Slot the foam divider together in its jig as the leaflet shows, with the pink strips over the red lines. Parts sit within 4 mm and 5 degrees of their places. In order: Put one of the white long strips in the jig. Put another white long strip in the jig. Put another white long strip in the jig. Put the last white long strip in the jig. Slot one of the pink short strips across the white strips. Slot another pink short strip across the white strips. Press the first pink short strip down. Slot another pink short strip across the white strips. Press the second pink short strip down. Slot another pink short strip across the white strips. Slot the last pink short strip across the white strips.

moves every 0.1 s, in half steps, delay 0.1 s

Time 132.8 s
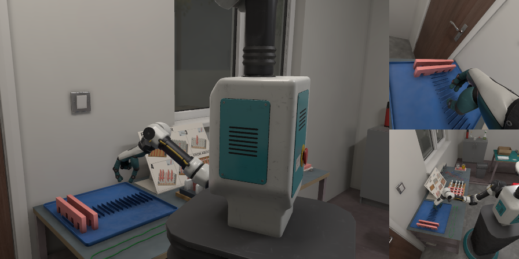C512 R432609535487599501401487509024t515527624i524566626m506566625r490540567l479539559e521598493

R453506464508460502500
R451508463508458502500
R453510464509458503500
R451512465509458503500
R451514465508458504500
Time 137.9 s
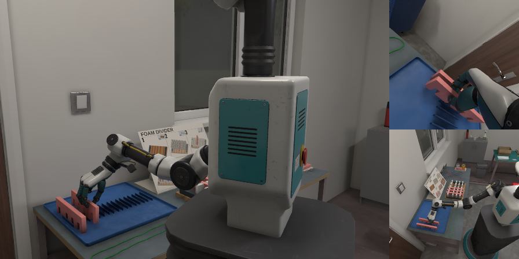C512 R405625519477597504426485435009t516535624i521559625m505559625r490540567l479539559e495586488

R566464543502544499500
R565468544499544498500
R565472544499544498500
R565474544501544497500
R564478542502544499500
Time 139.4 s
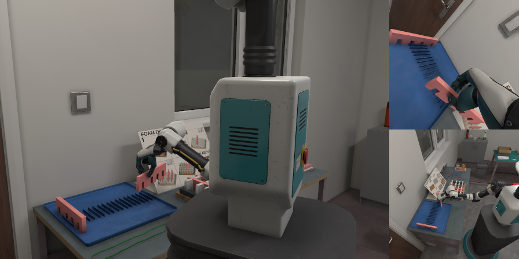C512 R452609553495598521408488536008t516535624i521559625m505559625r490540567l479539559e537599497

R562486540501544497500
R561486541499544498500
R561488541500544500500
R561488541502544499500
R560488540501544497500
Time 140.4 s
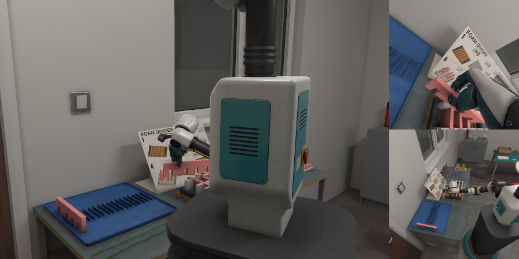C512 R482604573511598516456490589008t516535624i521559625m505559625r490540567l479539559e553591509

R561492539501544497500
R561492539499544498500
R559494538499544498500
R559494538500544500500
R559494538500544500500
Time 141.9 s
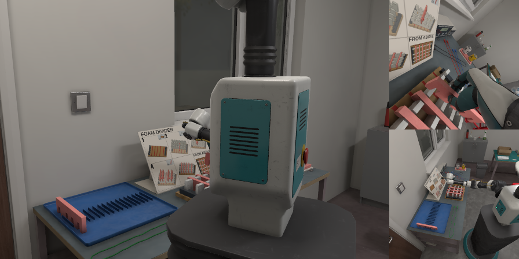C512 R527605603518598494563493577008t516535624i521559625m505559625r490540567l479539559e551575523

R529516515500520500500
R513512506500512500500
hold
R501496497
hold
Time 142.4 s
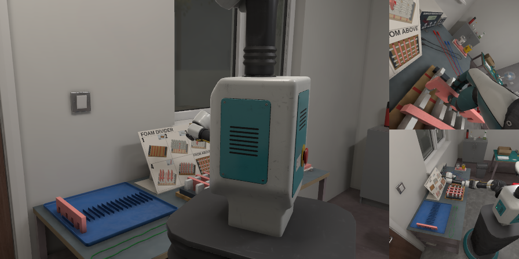C512 R531609606517598492572494569008t516535624i521559625m505559625r490540567l479539559e547575523

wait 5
R501498497499498498500
R501502497499496498500
R501504497498496497500
R501506497498496497500
R501516497
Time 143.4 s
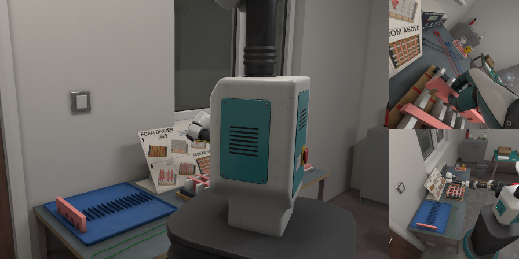C512 R532609606518598491571493570008t516535624i521559625m505559625r490540567l479539559e547575523

R501530497499498498500
R501542497
R501544497
R501546497
R501546497
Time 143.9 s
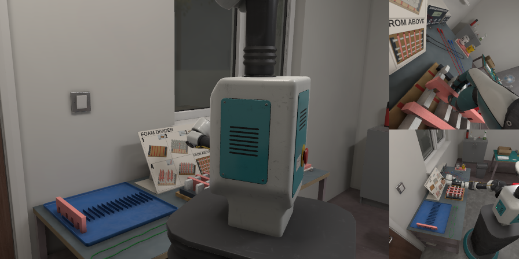C512 R532618606520598490570493571008t516535624i521559625m505559625r490540567l479539559e544578521

R501542497
R499534496
R502520496
hold
hold
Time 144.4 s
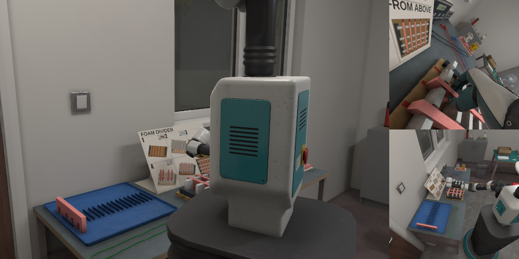C512 R532627606520598490570493571008t516535624i521559625m505559625r490540567l479539559e542580520

hold
Rt499490500i500507500m500509500
Rt498485499i499507500m501508499
Rt498483499i499507500m501508499
Rt499494500i500506500m500503500
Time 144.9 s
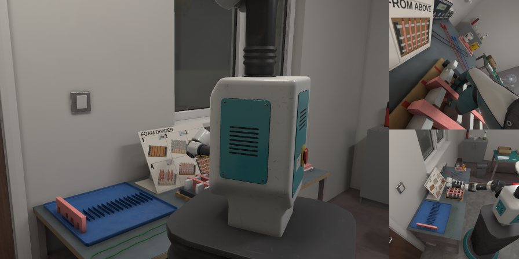C512 R532627606520598490570493571025t514525623i521565625m505566625r490540567l479539559e542580520

Rt500503501i500502500m499500501
Rt501507501i501500500
Rt500506501
Rm499499500
Ri500499501
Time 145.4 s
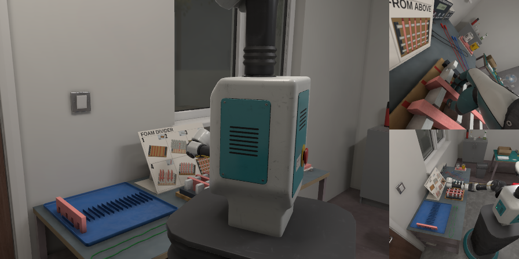C512 R532627606520598490570493571025t514527624i521567625m505566625r490540567l479539559e542580520

Rt500501500
hold
hold
R498474497t501500500i502500500m502500500
R495454496504502502500
R485446491509510511500
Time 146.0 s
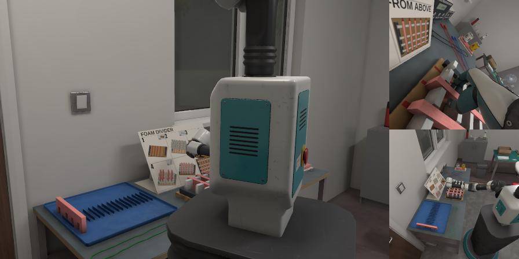C512 R532626606520598490570493571023t514528624i522566626m504566625r490540567l479539559e542580520

R476456485515520516500
R466466481519526521500
R462474482522528522500
R460478483523526521500
R461482485525526520500
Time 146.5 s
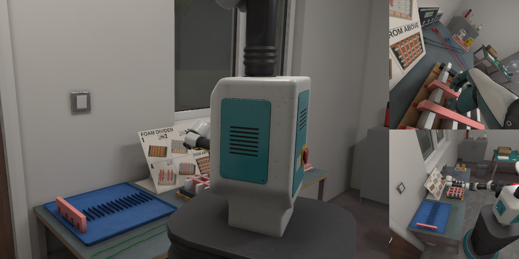C512 R525617604506600501581494559023t515528624i523566626m506566625r490540567l479539559e546579520

R461484485525526520500
R460488486527528518500
R461490488528526517500
R461496488527526516500
R461498492529524515500
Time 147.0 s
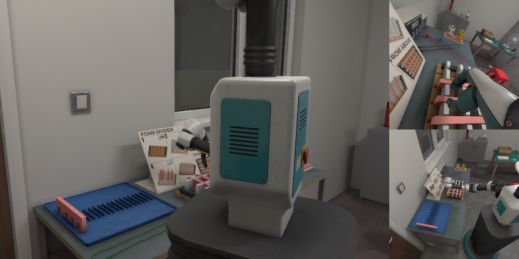C512 R514614602492596525593498537023t515528624i523566626m506566625r490540567l479539559e542584516

R461502492528524513500
R468508495524520511500
R477514494519516507500
R488510496512510504500
hold
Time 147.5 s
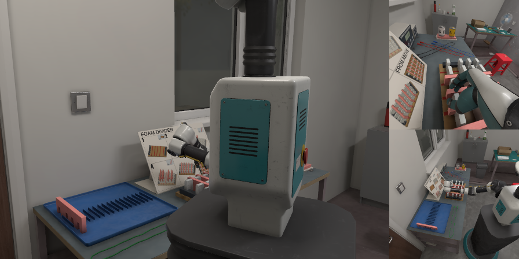C512 R507616602490589544598501521023t515528624i523566626m506566625r490540567l479539559e536587513

hold
hold
B501502503
B505508514
B511516528
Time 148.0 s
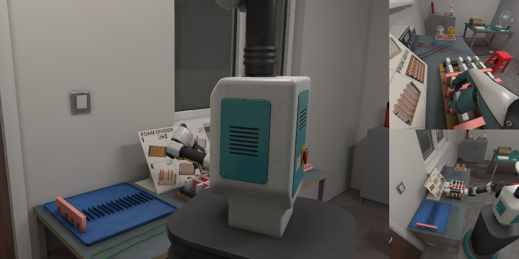C512 R503617601489588546598501521023t515528624i523566626m506566625r490540567l479539559e532588511

B516525543
B521533555
B524539565
B526543571
B527545575
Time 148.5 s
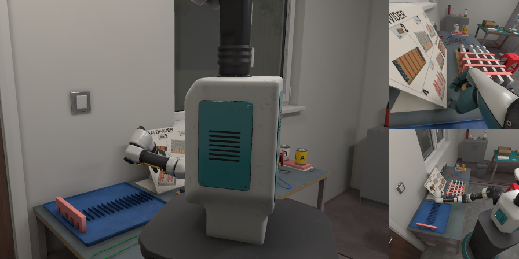C512 R446617579480588543591501540023t515528624i523566626m506566625r490540567l479539559e495588498

B526544574
B525542571
B523538564
B520532555
B515524542
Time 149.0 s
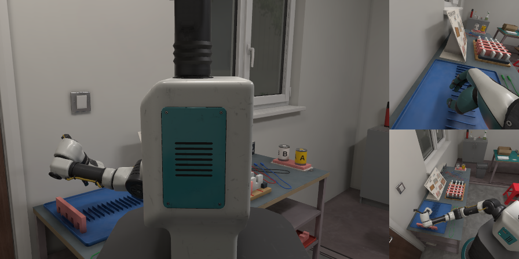C512 R392617544471588537580501560023t515528624i523566626m506566625r490540567l479539559e461588478

B510516528
B505507513
hold
hold
hold
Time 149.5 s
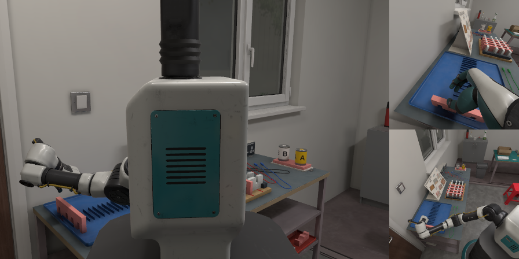C512 R379617532469588535576501565023t515528624i523566626m506566625r490540567l479539559e448587468

hold
hold
hold
hold
hold
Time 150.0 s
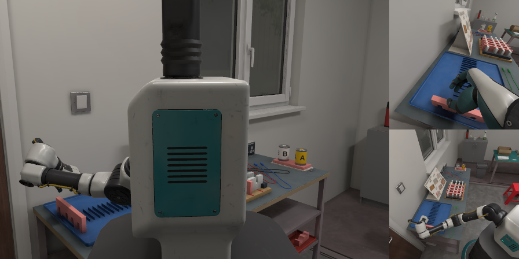C512 R378617531469588535576501565023t515528624i523566626m506566625r490540567l479539559e448588467

hold
hold
R502510492
R501524487
R500530486
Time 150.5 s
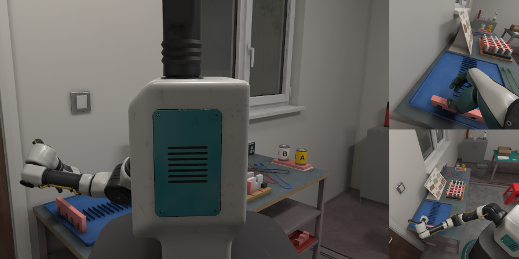C512 R378619530469588535576501565023t515528624i523566626m506566625r490540567l479539559e448588466

R498522489
R500512493
hold
hold
hold
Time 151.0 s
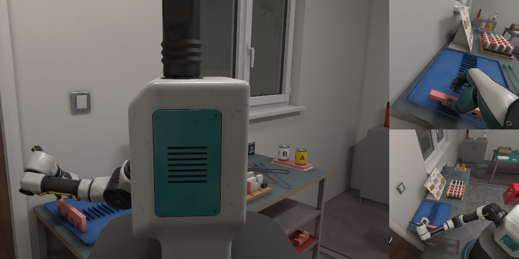C512 R378623529469588535576501565023t515528624i523566626m506566625r490540567l479539559e448589465

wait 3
R499506498500498500500
R499516498
R499524498
R502526499
R503526501500500500500
R506522501
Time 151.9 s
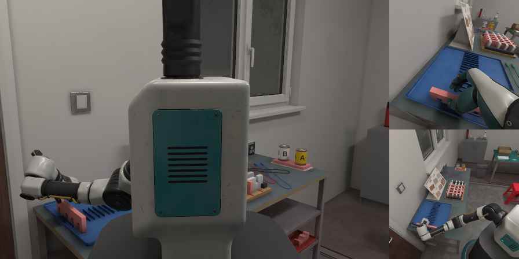C512 R377627529468588535575501566023t515528624i523566626m506566625r490540567l479539559e447590464

R504512499
hold
hold
hold
Rt501506500i498493500m498494500
hold
